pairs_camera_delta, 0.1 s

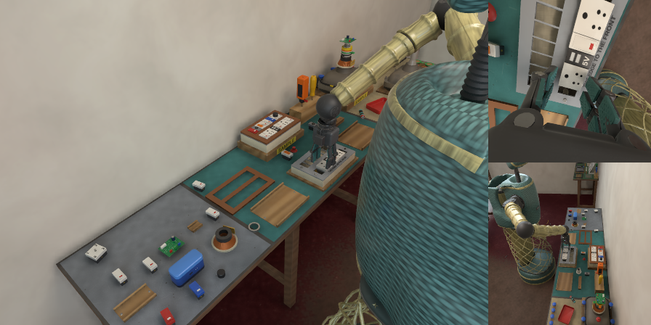R 304 -13 1383, 5 78 62, 73 39 -56, 53. Camera 933, -6 -79 -61

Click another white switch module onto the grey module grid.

position x=-45 y=-6 z=-12 rotation rx=-0.5 ry=-0.7 rz=-0.8
